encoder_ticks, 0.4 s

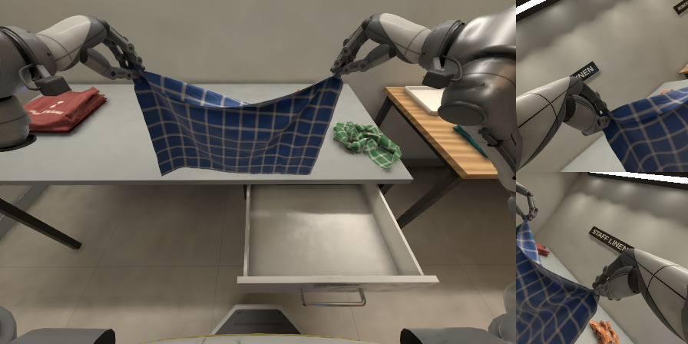R joints 40 60 -9 140 55 -63 38, 578 -183 1199, 52 38 -77, 62 46 64, 0, tips 18 48 135, 28 57 136, 6 52 134, -12 51 132. L joints 56 103 -50 143 22 -38 88, 567 265 1200, 62 -20 -76, -72 24 -65, 0, tips 18 -44 133, 25 -61 135, 6 -59 135, -11 -55 131. Torso joints 671. Base. Head 0 49. Camera 132 0 1367, 66 0 -75, 0 -100 0
2505,2731,1951,3643,2672,1336,2479,0,18,48,135,28,57,136,6,52,134,-12,51,132,2685,3220,1475,3675,2294,1618,3051,0,18,-44,133,25,-61,135,6,-59,135,-11,-55,131,671,0,0,2048,2047,2601

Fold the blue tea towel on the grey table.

2421,2711,1943,3643,2625,1376,2438,0,20,66,127,22,42,130,6,50,133,-12,52,131,2608,3173,1460,3640,2183,1632,3085,0,19,-57,128,23,-51,132,6,-54,133,-11,-55,131,671,0,0,2048,2048,2601
